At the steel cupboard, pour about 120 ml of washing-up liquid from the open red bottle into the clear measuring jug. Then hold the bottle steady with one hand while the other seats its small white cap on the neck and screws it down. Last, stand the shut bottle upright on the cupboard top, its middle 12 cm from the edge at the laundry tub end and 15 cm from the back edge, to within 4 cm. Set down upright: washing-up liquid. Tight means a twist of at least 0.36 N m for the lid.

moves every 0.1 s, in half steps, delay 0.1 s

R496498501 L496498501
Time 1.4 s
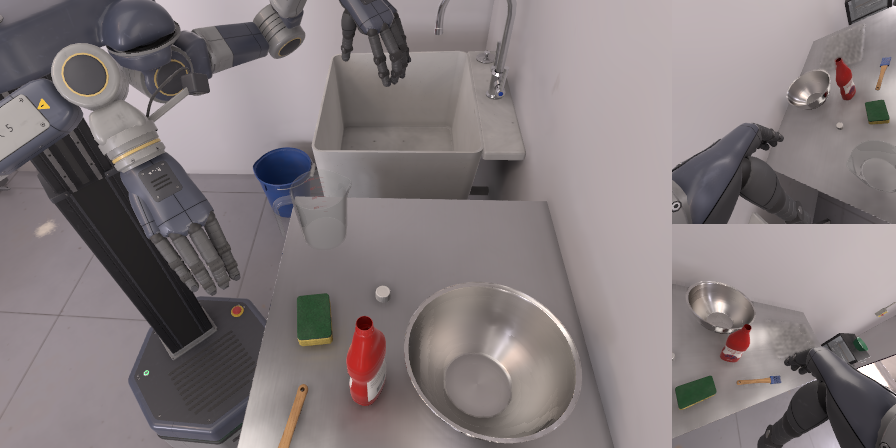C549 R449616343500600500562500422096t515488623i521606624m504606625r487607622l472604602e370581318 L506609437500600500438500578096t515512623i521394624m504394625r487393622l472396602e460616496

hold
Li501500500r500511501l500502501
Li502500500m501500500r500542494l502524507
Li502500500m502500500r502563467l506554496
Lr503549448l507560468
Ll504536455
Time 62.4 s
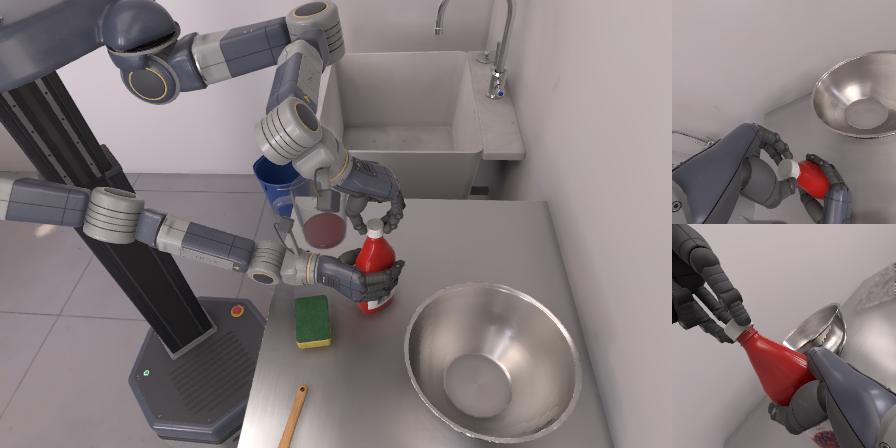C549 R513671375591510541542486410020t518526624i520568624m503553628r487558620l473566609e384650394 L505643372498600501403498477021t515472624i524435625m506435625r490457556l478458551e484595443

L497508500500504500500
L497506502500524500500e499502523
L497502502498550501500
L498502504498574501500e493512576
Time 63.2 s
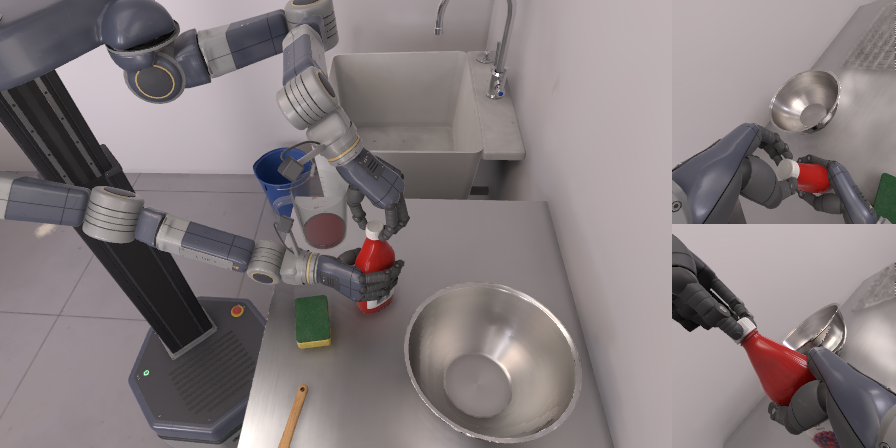C549 R513671376591510541542486410020t518526624i520568624m503553628r487558620l473566609e384649394 L506644372497600502422497562021t515472624i524435625m506436625r490457556l478458551e480601466

L498502501497590500500
L498502501498588501500
L501502502497590502500
L501502502497594502500e510538466
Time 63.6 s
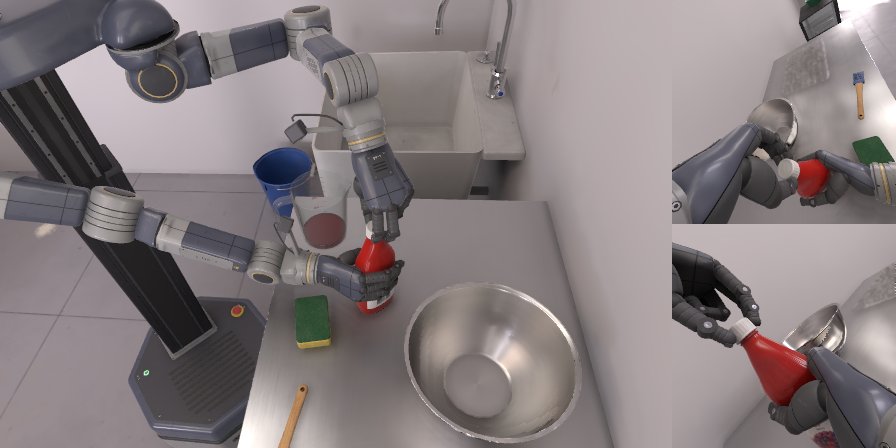C549 R513671375591510541542486410020t518526624i520568624m503553628r487558620l473566609e384649394 L506644372498600501487499599021t516472624i524435625m506436625r490457556l478458551e479609469

L498502501498596501500
L498502501498600501500
L500502500498602501500e521492412
L499502498498600501500e518472401
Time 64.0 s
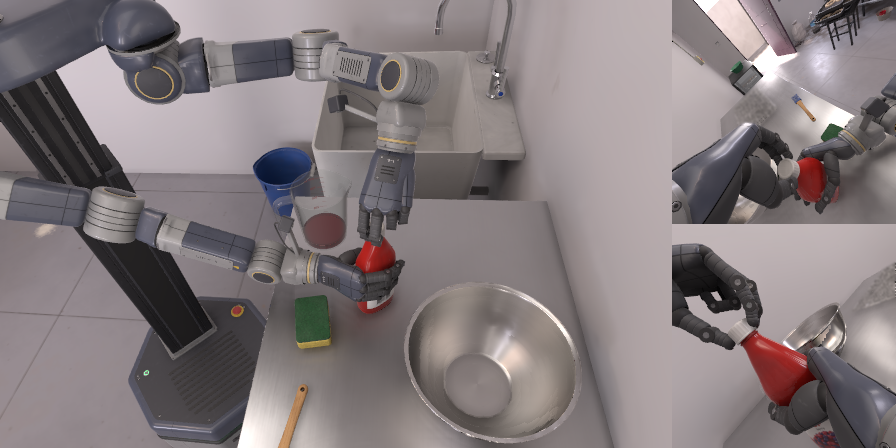C549 R513671375591511541542487410020t518526624i520568624m503553628r487558620l473566609e384650394 L506644372498600501550500587021t516472624i524435625m506436625r490457556l478458551e483611454

L497502500498600501500
L497502500498592501500t501472490i497516494m500512495
L497502500500576500500e495468406
L497502502500550500500
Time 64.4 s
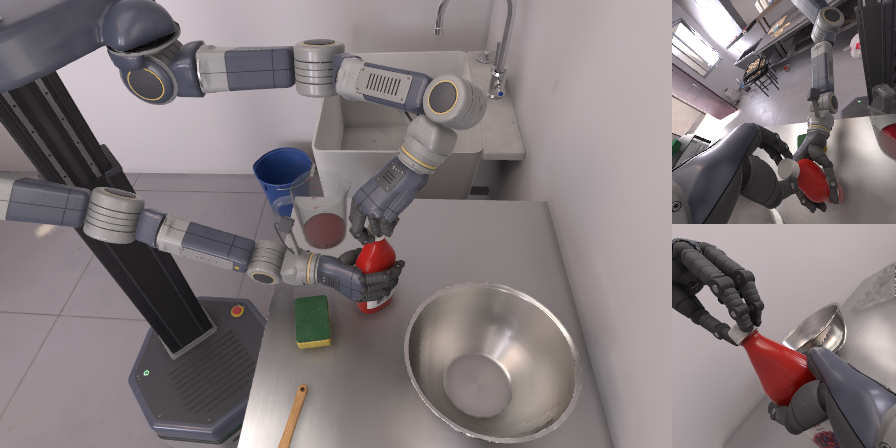C549 R513671375591510541542487410020t518526624i520568624m503553628r487557620l473566609e384650394 L506644371497600501593502537021t516472624i524435625m506436625r490457556l478458551e484605433

L498502504500522500500
hold
L498502501502502499500
hold
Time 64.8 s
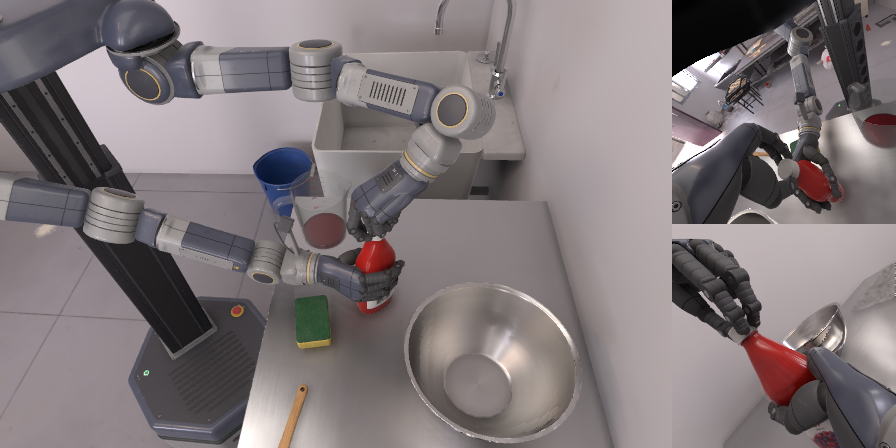C549 R513671375591511541542487410020t518526624i520568624m503553628r487557620l473566609e384650394 L506644372497600501596502528021t516472624i523435625m506436625r490457556l478458551e484604429

hold
hold
hold
hold
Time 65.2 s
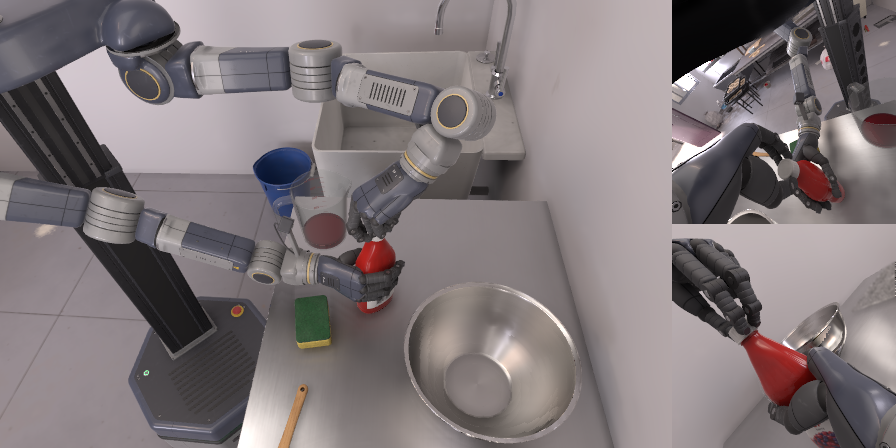C549 R513671375591510541542487410020t518526624i520568624m503553628r487557620l473566609e384650394 L506644371497600501596502527021t516472624i523435625m506436625r490457556l478458551e484604429

hold
Lt501477493i498513496m500510497
Lt500491498i499505499m500504499
Lt500501500i500499500m500499500
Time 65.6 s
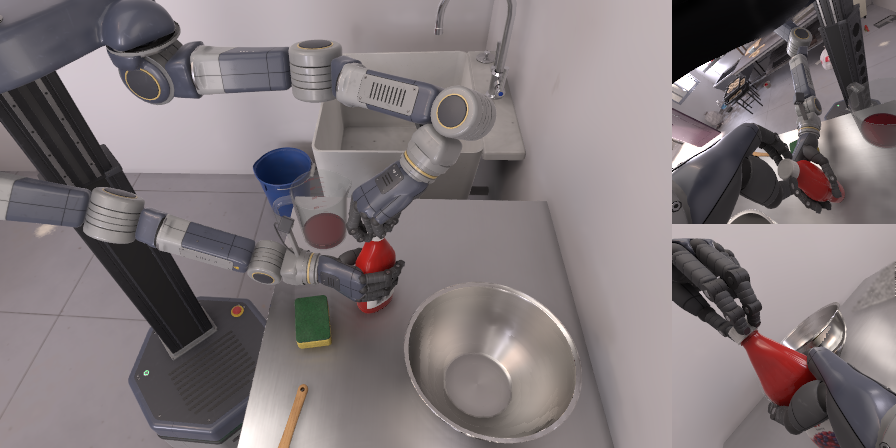C549 R513671375591511541542487410020t518526624i520568624m503553628r487557620l473566609e384650394 L506644371497600501596502527022t515473624i523435625m506436625r490457556l478458551e484604429

Lt500502500i500498500m500498500
Lt500503500i500497500m500497500
Lt500504500i500497500m500496500
L497498502t500508500i500491500m500492500r500501502l500501503
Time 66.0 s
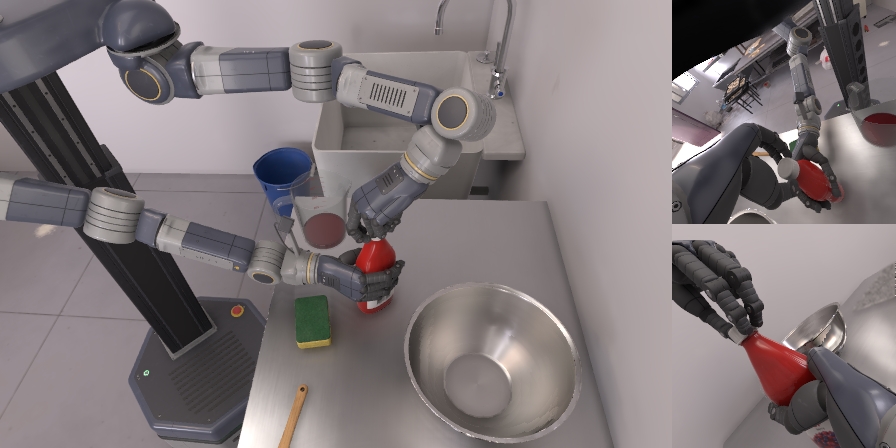C549 R513671375591511541542487410020t518526624i520568624m503553628r487557620l473566609e384650394 L506645371497600501596502527030t516476624i524431625m506432625r490457556l478458551e484604429

Lt500506500r500502506
Li500496500r500501504l501502506
Rt500538485l500499500
L496498501500496500500i500501500r500500502l500500503e501496502
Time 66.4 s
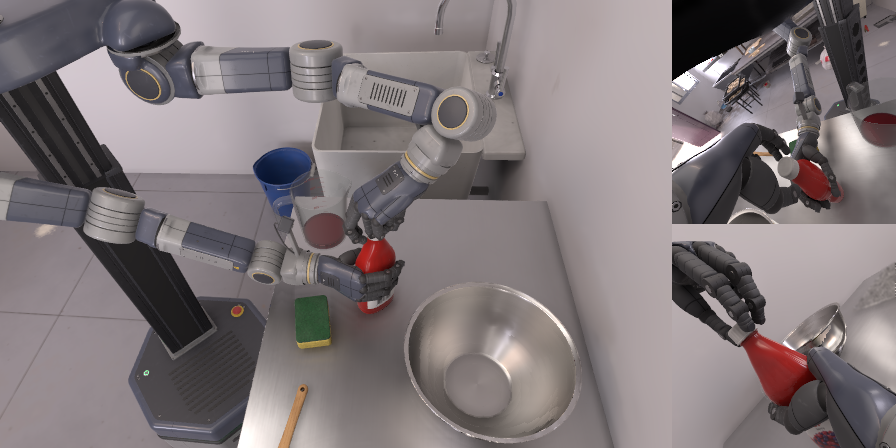C549 R513671375591510541542486410020t518526624i520568624m503553628r487558620l473566609e384650394 L506645372497600501596502527042t515482624i524424625m506425625r490459561l478461557e484604429

L496498501500478500500m501499500l500500502e504500527
L498498501502454499500r500500502
L498500504502430499500r500500502
L498498504500412497500r500500502l501500501e500518603
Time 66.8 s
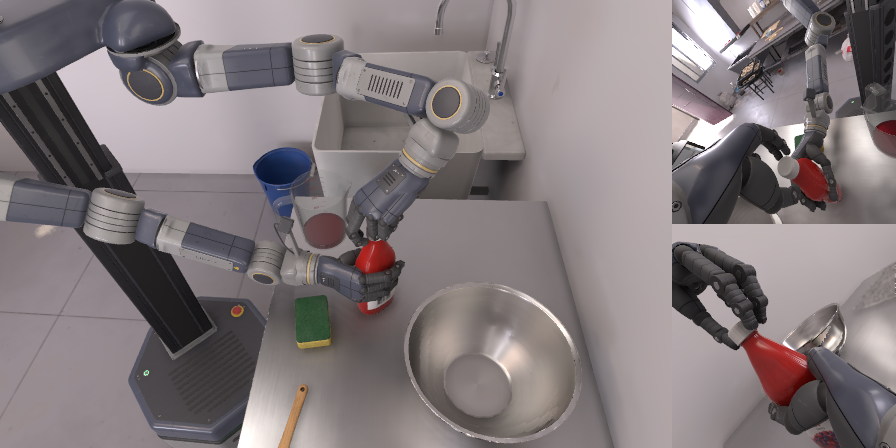C549 R513671375591510541542486410020t518526624i520568624m503553628r487558620l473565609e384650394 L506645371498600502582501557042t515482624i524425625m507424625r490459563l478461559e485606441

L498496504502404499500r500500502
L495496503500404500500
L496498501502404499500r500501501e479496588
L496498501502404499500r500501501
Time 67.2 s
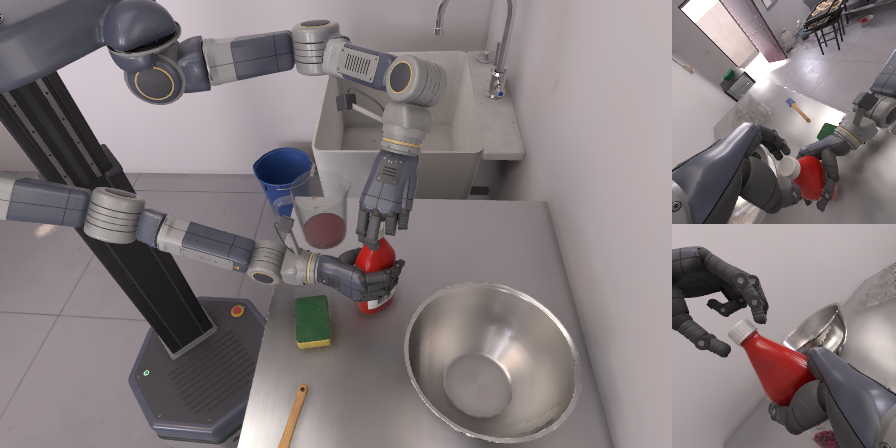C549 R513671375591510541542486410020t517526624i520568624m503553628r487558620l473565609e384650394 L507645372498600502523499597042t515482624i524425625m507424625r490459565l479461560e482607463

L496498501502408499500e480458558
L496498501502412499500
L496498501500416500500
L494498499500418500500
